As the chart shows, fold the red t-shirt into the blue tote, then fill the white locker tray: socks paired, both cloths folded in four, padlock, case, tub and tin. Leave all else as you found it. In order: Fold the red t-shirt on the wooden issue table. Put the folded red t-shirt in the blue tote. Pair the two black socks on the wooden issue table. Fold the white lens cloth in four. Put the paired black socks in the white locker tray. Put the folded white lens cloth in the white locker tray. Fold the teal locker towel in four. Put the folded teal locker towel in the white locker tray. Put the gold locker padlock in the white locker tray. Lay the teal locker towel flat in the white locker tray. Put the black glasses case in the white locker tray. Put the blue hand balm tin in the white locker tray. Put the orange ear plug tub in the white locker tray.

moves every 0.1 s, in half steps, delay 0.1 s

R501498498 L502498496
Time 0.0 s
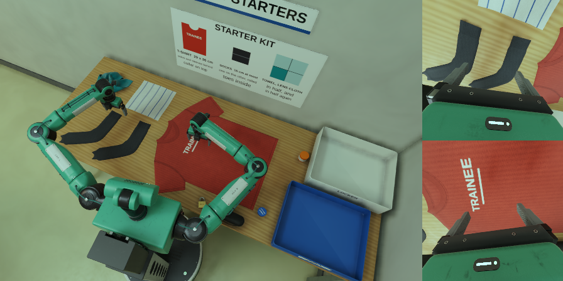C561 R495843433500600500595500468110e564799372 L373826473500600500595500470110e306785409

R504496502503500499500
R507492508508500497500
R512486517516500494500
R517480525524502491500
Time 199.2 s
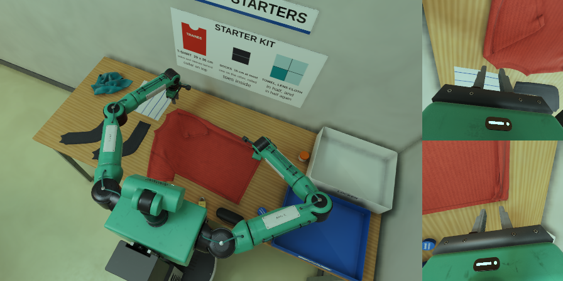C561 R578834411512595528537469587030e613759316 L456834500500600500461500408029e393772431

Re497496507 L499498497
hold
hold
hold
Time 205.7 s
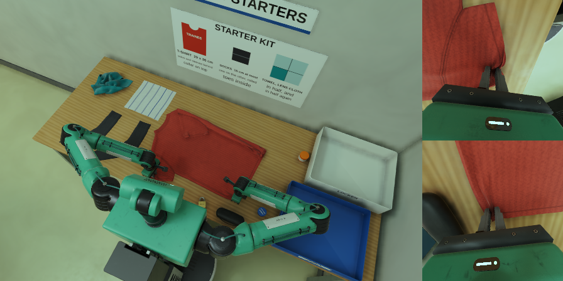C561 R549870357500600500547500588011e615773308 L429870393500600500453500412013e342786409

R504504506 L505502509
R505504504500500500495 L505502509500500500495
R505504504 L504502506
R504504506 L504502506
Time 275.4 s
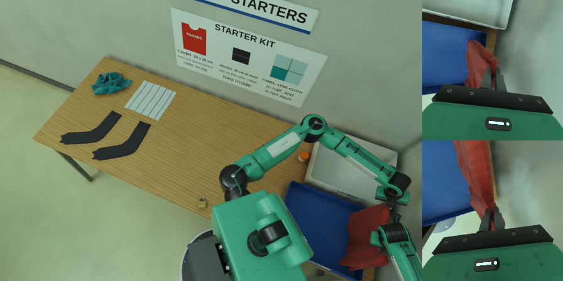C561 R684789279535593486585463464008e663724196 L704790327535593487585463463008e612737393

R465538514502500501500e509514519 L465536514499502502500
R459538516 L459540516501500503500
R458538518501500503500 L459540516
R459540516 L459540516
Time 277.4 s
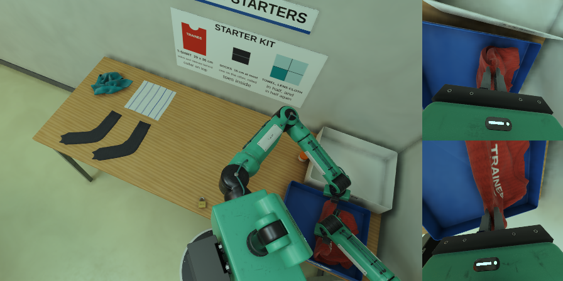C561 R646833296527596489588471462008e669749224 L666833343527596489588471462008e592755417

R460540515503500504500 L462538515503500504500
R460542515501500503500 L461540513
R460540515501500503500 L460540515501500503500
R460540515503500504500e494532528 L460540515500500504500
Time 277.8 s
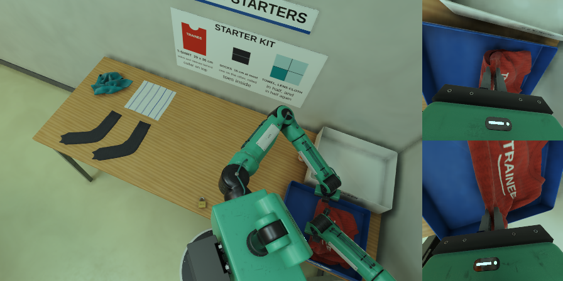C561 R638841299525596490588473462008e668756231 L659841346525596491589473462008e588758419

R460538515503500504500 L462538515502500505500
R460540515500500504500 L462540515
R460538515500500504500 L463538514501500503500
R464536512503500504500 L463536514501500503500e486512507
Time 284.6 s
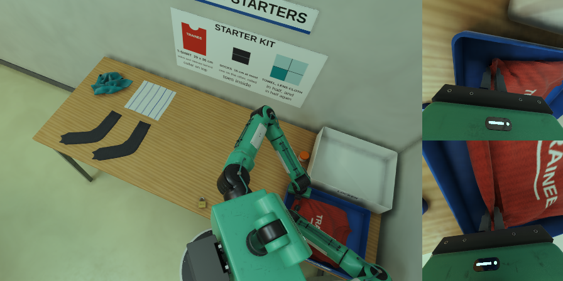C561 R614865310522597491589476462008e660778252 L634865357522597491589476462008e571769427

hold
hold
hold
hold
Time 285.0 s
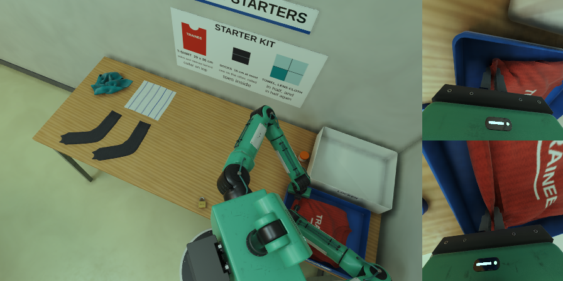C561 R614865310523597491589476462008e659778252 L634865357522597491589476462008e571769427

R499502497500500500510 L499500497501500498510
R499502497500500500503
R498500499500500500514 L498500499500500500510
hold
R499500497
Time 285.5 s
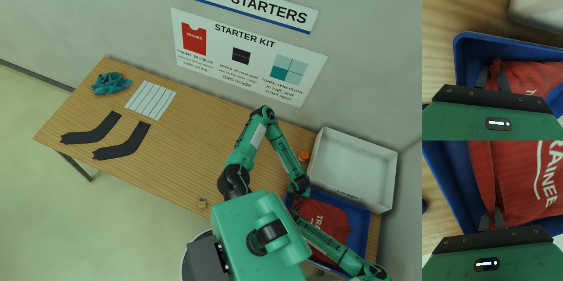C561 R614865310523597491589475462013e659778252 L634866357523597491589476462022e571769427

hold
hold
hold
R496494500 L496494498
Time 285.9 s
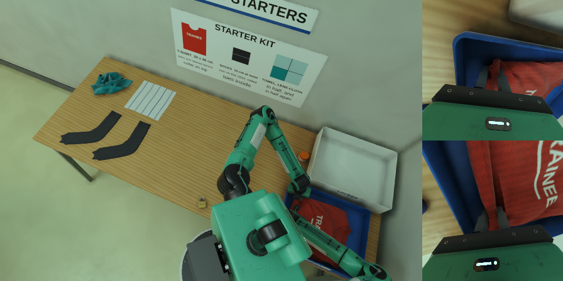C561 R614865310523597491589476462022e659778252 L634865357523597491589476462022e571769427

R493490501 L494490499
R490484502 L490482502e496486505
R486478502 L485478504
R486472502501500503500 L485474504502502501500
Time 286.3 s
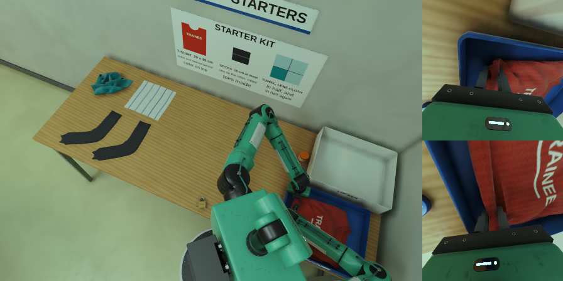C561 R612863310523597491589476462022e659778253 L633863358523597491589476462022e570768428

R486470502503500504500 L486470502503502504500
R490466502502500505500 L490464502502500505500
R493460501503500508500 L491458500503500508500
R494450499504500511500 L491452500504500511500
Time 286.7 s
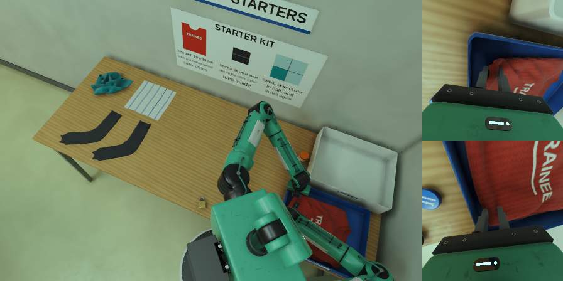C561 R610857311520598492590479462022e660776253 L630857359520598492590479461022e568764430

R494442499506500511500e516468479 L494442499506500511500e512464499
R494432499505500513500 L496432500507500514500e516456499
R496424498507500514500 L496424498506500516500e520450496
R496420498506500516500 L495420497506500516500e519456493
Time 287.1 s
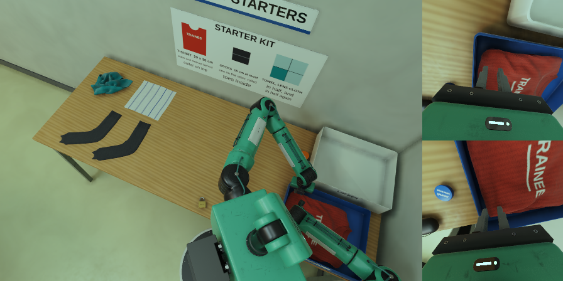C561 R609844312511599496591488461022e663770249 L629844359511599496591488460022e569757430

R496422498506500516500 L495422497506500516500e516460494
R496438498506500511500 L496438498505500513500
R496456498503500508500 L498456499505500509500
R498478499 L498478499
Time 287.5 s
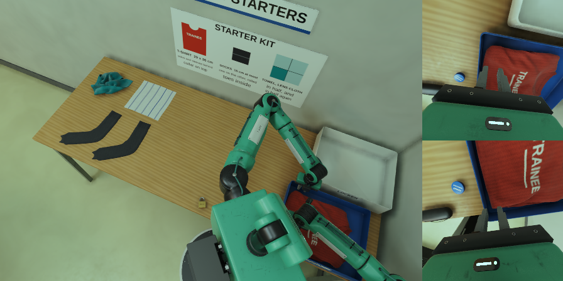C561 R608830312501600500592499460022e666763243 L628830359501600499592499460022e572748429

hold
hold
hold
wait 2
B497502505
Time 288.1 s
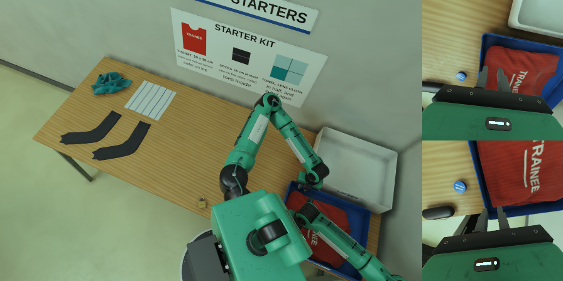C561 R608828312500600500592500460022e666762242 L628828359500600500592500460022e572747429

B493506515
B487512527
B482516538
B477520548
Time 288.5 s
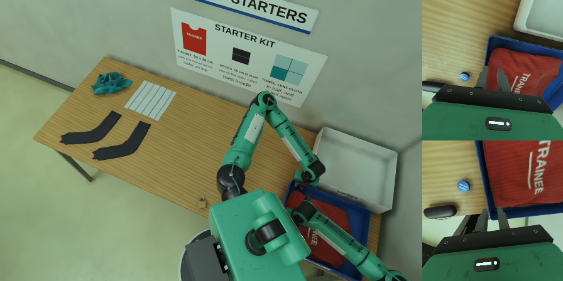C561 R604828316500600500593500464022e664762249 L622829364500600501593500464022e563747432

B473523557
B469527564
B465529570
B462530576
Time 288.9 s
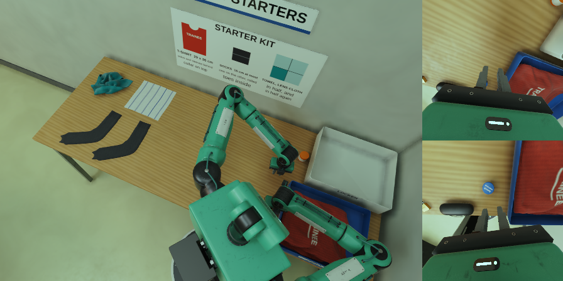C561 R582828332500600500598500479022e653762275 L593829382500600500598500479022e524747440

R497498496 B460531581
B460532583
B459533583
B460533582
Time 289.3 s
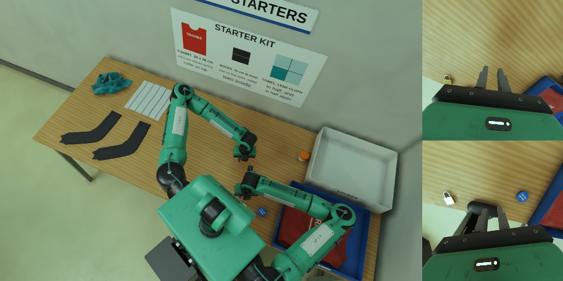C561 R548828348500600500600500502022e630762308 L546829400500600500600500502022e466747440

B461532579
B464530575
B466527569
B470524562
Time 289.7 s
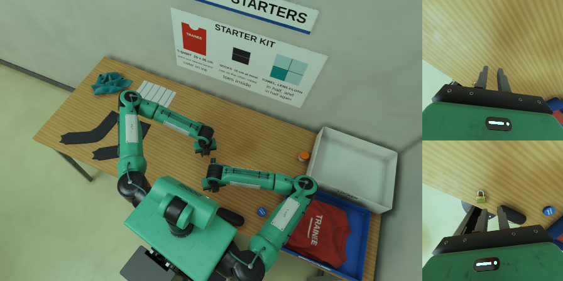C561 R510828356500600500597500525022e599762336 L497829406500600500597500525022e411747427

B474522553
B479519544
B484514534
B490509523
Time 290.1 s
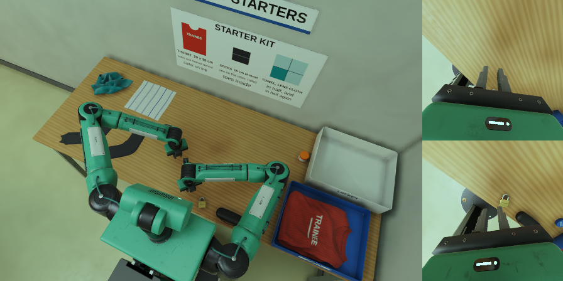C561 R484828356500600500592500540022e575762351 L463828403500600500592500540022e374747410

B495505511
B499503503
B500507500
L499498497 B500514500
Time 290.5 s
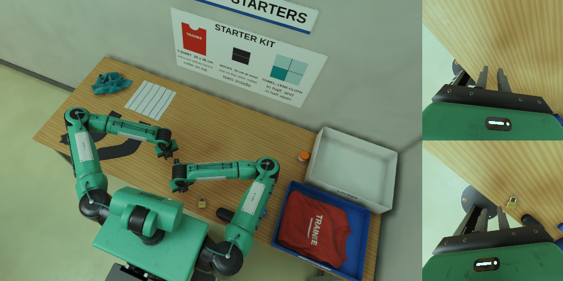C561 R477828356500600500590500544022e568762354 L454828402500600500590500544022e365747405

B500521499
B500527500
B500534500
B500540500
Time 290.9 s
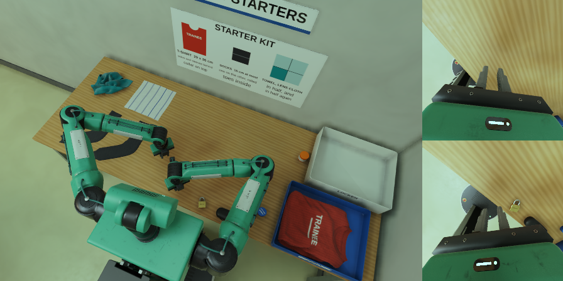C561 R470828358500600500590500544022e560762357 L447828405500600500590500544022e357747408

B500546500
B500551500
B500556500
B500560500
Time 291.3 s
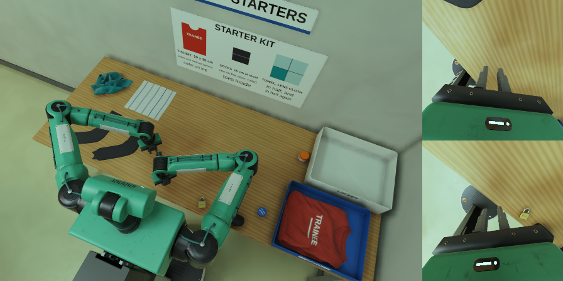C561 R453828366500600500590500544022e543762364 L430828412500600500590500544022e340747414

B500564501
B500567500
B500570500
B500572500
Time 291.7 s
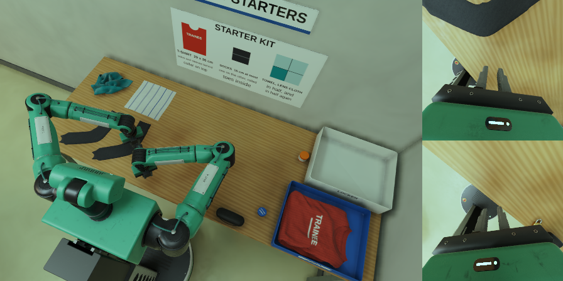C561 R428828375500600500590500544022e519762374 L405828421500600500590500544022e316747424

B500573501
B500574501
B500575500
B500575500
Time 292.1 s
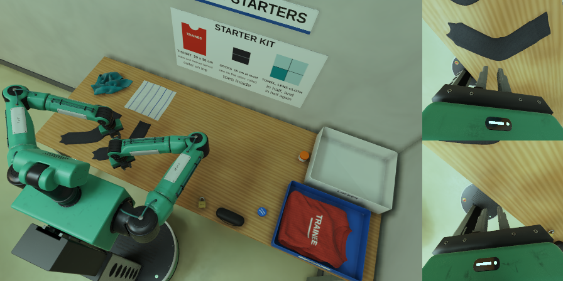C561 R399828387500600500590500544022e490762385 L376828433500600500590500544022e287747435

B500574500
B500572501
B500569500
B500566500
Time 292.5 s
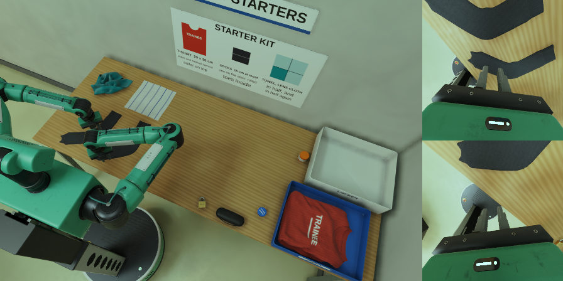C561 R370828398500600500590500544022e461762397 L347829444500600500590500544022e258747447

B500563500
B500559501
B500554501
B500549500
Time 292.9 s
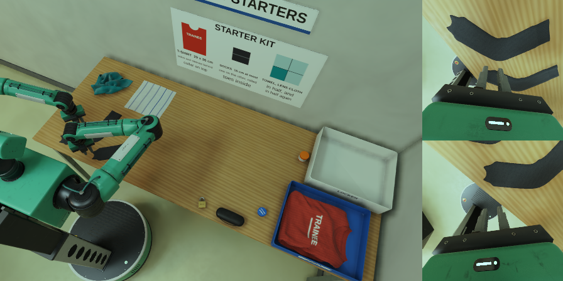C561 R346828408500600500590500544022e437762407 L323829454500600500590500544022e234747457

B500544500
B500538500
B500532500
B500525500
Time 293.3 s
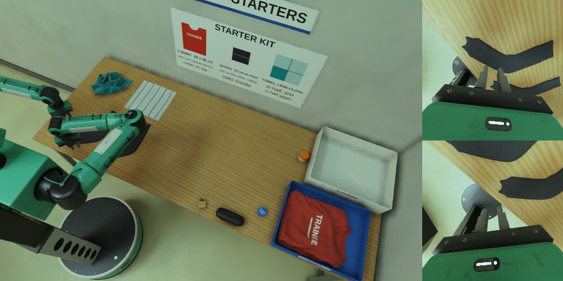C561 R328828415500600500590500544022e419762414 L305829461500600500590500544022e216747464

B500519500
B500512500
hold
hold
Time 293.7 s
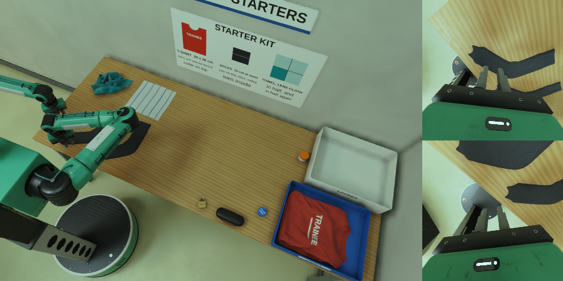C561 R320828418500600500590500544022e412762417 L297829464500600500590500544022e208747467

hold
R502502496 L502500496
R498512499e500514500 L498512499e500516500
R498528499e500530500 L498528499e500532500
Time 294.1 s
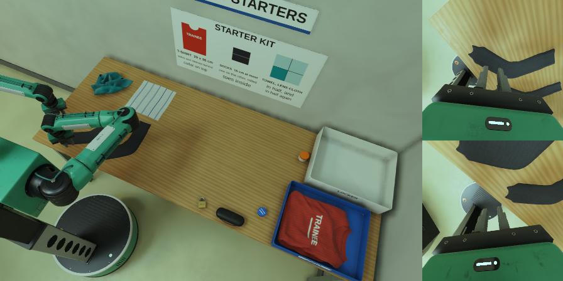C561 R321828418500600500590500544022e411762417 L298828464500600500590500544022e208747467

R499542497e503544499 L499544497e501544498
R501552498e501552498 L502552496e504550502
R502552496e501550498 L502550496e504550502
R502548496e501546498 L502546496e504546502
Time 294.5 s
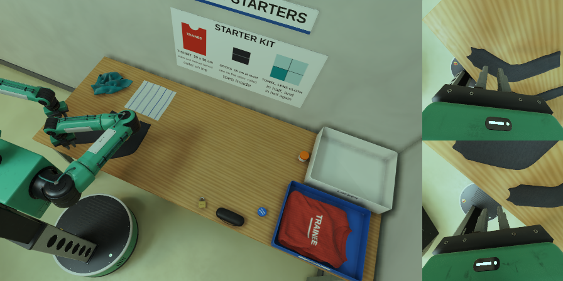C561 R320837418500600500590500544022e411770417 L297837464500600500590500544022e208755467

R501536498e503540499 L501536498e502540501
R501538498e503542499 L501538498e502542501
R501540498e503542499 L501540498e502544501
R502540496e503540499 L502540496e502542501
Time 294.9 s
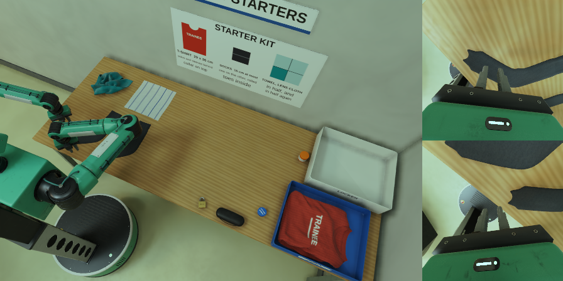C561 R320846418500600500590500544022e411779417 L297846464500600500590500544022e208764467

R501532498e503536499 L502530496e500538500
R502518496e503528499 L500518496e500528500
hold
hold
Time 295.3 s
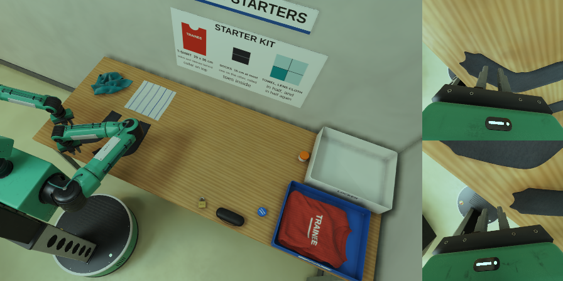C561 R320853418500600500590500544022e411787417 L297853464500600500590500544022e208772467

R501500498
R501502498
R501500498
R507498503500502500500 L504498497
